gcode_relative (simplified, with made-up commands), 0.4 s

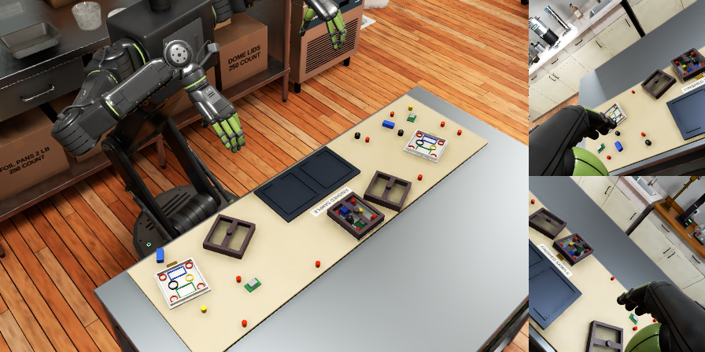R 432 -227 265, 0 0 -100, 100 0 0, 96, tips 15 -12 123, 21 106 124, 4 106 125, -13 107 122, -28 104 102. L 437 201 327, 0 0 -100, -100 0 0, 96, tips 15 12 123, 21 -106 124, 4 -106 125, -13 -107 122, -28 -104 102. Base. Camera 1108 -949 1122, -42 56 -72, 80 60 0

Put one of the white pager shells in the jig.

T1 G91 G1 X3.2 Y2.1 Z-0.8 A-0.1 B0.2 C0.0 S96.0
T2 G91 G1 X3.4 Y2.2 Z-1.6 A-0.1 B0.2 C0.0 S96.0
M100 (base) 73.2 32.2 -6.0
